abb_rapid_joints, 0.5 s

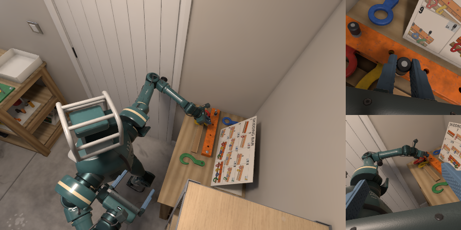R joints 73 31 -7 122 -64 81 18, 287 -80 1345, -1 98 -20, 98 -3 -18, 110. L joints 94 111 -103 121 -134 51 57, 386 565 970, 63 36 -69, 50 -87 0, 21. Torso joints 387. Base. Camera 440 -205 2063, -22 52 -83, 87 48 7
T_ROB_R: MoveAbsJ [73.4,30.5,-7.3,121.5,-63.8,80.5,18.2], vmax, fine, tool0;
T_ROB_R: g_MoveTo 110.0;
T_ROB_L: MoveAbsJ [93.7,110.7,-102.6,121.1,-133.6,50.9,56.5], vmax, fine, tool0;
T_ROB_L: g_MoveTo 20.8;
Set_torso [387.5];
Set_base [0.0,0.0,0.0];

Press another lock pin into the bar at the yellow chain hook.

T_ROB_L: MoveAbsJ [92.9,112.9,-101.8,119.3,-132.2,49.2,54.5], vmax, fine, tool0;
T_ROB_L: g_MoveTo 0.0;
Set_base [0.1,0.1,0.0];
